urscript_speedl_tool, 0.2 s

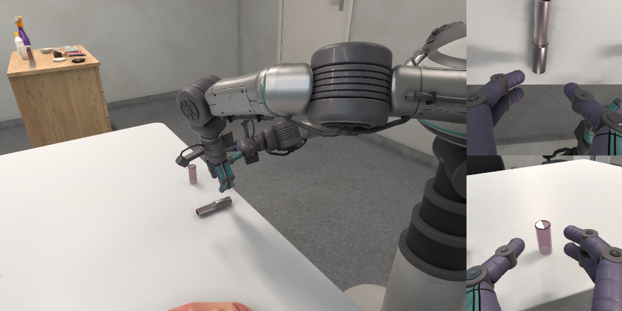R -51 328 626, -95 16 -27, -28 0 96, 30, tips 0 -21 96, 8 20 97, -8 20 97. L -35 319 516, 9 97 21, -52 -14 84, 30, tips 0 21 96, 8 -20 97, -8 -20 97. Camera 384, -1 46 89, 100 3 0

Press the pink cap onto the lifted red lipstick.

speedl(in_tool([-0.064, -0.005, 0.087, -0.04, 0.00, 0.01]), a=5) # right
rq_move(165) # right
set_thumb([0.000, 0.000, 0.000]) # right
set_index([0.000, 0.000, 0.000]) # right
set_middle([0.000, 0.000, 0.000]) # right
speedl(in_tool([0.009, -0.010, 0.102, 0.00, 0.00, 0.00]), a=5) # left
rq_move(163) # left
set_thumb([0.000, 0.000, 0.000]) # left
set_index([0.000, 0.000, 0.000]) # left
set_middle([0.000, 0.000, 0.000]) # left
